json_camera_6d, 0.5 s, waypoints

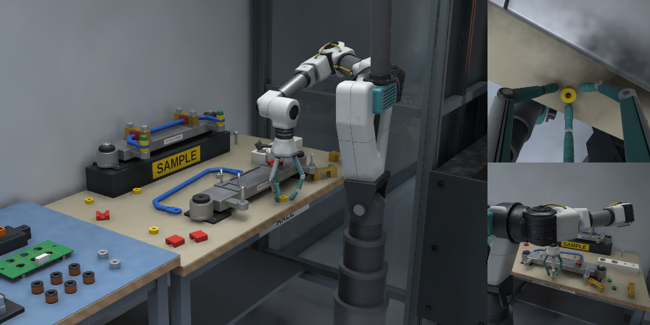R 128 111 2222, 0 95 32, 63 -25 74, 40, tips 0 -27 200, 23 13 199, -23 13 199. Base. Camera 1648, 0 -95 -32
{"arm": {"position": [0.128, 0.111, 2.222], "rotation": [-0.780, -0.204, 0.592, 0.626, -0.248, 0.739], "gripper": 0.040, "thumb": [0.000, -0.027, 0.200], "index": [0.023, 0.013, 0.199], "middle": [-0.023, 0.013, 0.199]}, "base": [0.000, 0.000, 0.000]}

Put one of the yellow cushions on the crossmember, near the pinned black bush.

{"arm": {"position": [0.128, 0.112, 2.222], "rotation": [-0.780, -0.195, 0.595, 0.626, -0.246, 0.740], "gripper": 0.030, "thumb": [0.000, -0.021, 0.200], "index": [0.019, 0.010, 0.199], "middle": [-0.019, 0.011, 0.199]}, "base": [0.000, 0.000, 0.000]}
